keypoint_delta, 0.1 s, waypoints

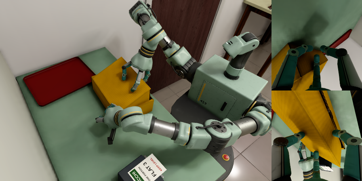R 15 632 643, -32 93 -20, 85 19 -49, 82, tips 0 -46 147, 49 28 146, -40 21 146. L -99 713 512, -47 70 54, -86 -21 -47, 24, tips 0 20 147, 18 -11 147, -17 -10 147. Base. Camera 768, 3 73 69, 100 -4 0

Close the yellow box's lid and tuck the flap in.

R520513512491490490481495493t500500500i495497500m501502500 L502500501494498497501501501t500499500i500500500m500495500 B500500500
